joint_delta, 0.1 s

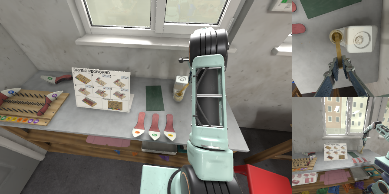R joints -3 52 -19 65 9 62 73, 663 -107 198, 2 -13 -99, 100 9 1, 13. Torso joints 404. Base. Head 6 49. Camera -2 143 757, 66 7 -75, 10 -99 0

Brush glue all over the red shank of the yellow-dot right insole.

R461481473509470507531496 B500500500 E499500
